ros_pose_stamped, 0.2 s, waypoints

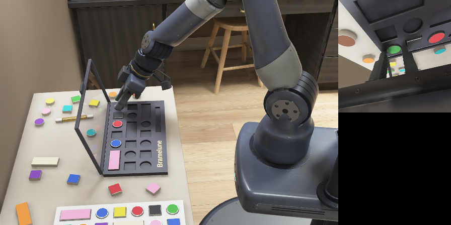R 525 -98 30, 52 9 -85, -17 99 0, 30. Base. Camera 252 829 781, 10 -76 -64, -99 -13 -1
pose: {position: {x: 0.5255, y: -0.0975, z: 0.0304}, orientation: {x: -0.081, y: 0.958, z: 0.025, w: 0.274}}
gripper: {position: 0.0298}
base: {forward: 0.0000, left: 0.0000, turn_left: 0.000}

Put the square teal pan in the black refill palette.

pose: {position: {x: 0.5256, y: -0.1025, z: 0.0440}, orientation: {x: -0.094, y: 0.957, z: 0.029, w: 0.273}}
